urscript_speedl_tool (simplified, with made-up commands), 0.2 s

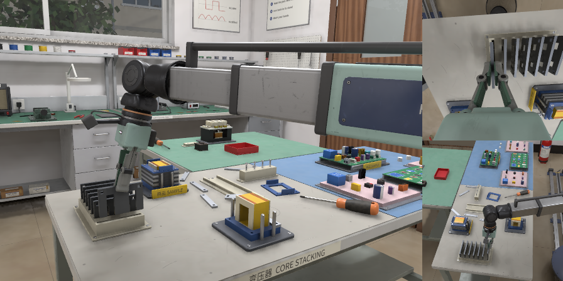R -188 234 709, -21 97 -11, -51 -2 86, 6. Base. Camera 343, 0 19 98, 100 -2 0

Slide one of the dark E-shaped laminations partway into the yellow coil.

speedl(in_tool([-0.049, -0.073, -0.021, -0.12, -0.56, 0.41]), a=5)
rq_move(255)
set_base([0.000, 0.000, 0.00])
